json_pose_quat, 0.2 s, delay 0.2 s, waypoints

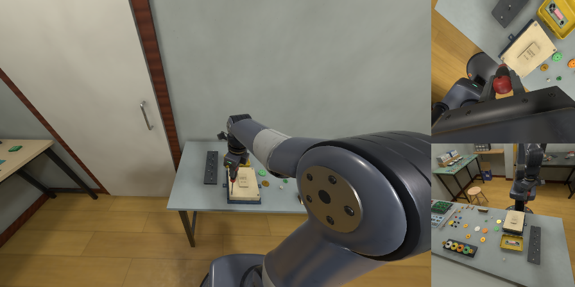R 411 84 1034, 1 0 -100, 86 -51 1, 31. Base. Camera 26 155 1504, 77 1 -64, 2 -100 0
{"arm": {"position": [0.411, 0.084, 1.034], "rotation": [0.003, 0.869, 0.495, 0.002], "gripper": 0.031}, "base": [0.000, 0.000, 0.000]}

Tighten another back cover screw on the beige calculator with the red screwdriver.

{"arm": {"position": [0.409, 0.082, 1.030], "rotation": [0.005, 0.490, 0.872, 0.003], "gripper": 0.021}, "base": [0.000, 0.000, 0.001]}
